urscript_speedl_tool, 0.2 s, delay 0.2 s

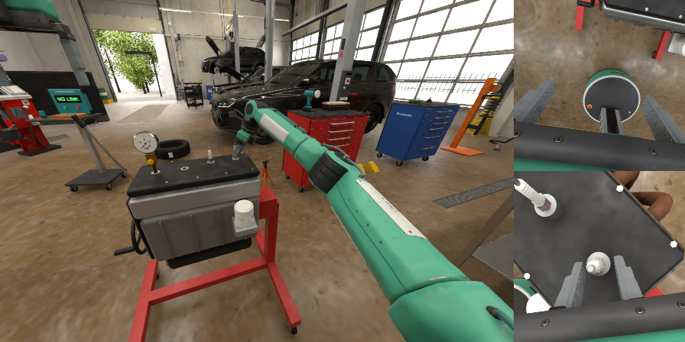R -88 292 714, -43 90 11, 25 0 97, 37. L -401 -1 364, 0 100 0, 95 0 32, 110. Camera 335, 0 47 88, 100 0 0

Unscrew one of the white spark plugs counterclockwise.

speedl(in_tool([0.002, -0.014, 0.001, -0.84, -0.04, 1.78]), a=5) # right
rq_move(170) # right
speedl(in_tool([-0.002, 0.000, -0.001, 0.00, 0.00, 0.00]), a=5) # left
rq_move(0) # left
